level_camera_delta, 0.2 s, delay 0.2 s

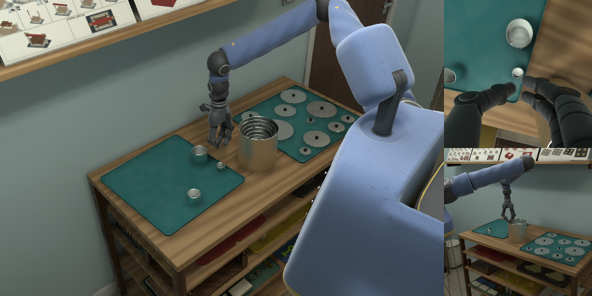R -16 1097 1401, 1 100 -1, 56 0 83, 9, tips 0 -15 174, 15 16 176, -15 16 176. Base. Camera 2081, 0 63 78, 100 1 0

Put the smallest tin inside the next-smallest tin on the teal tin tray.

R502578501500500501512t500492503i500505502m500505502 B500500500
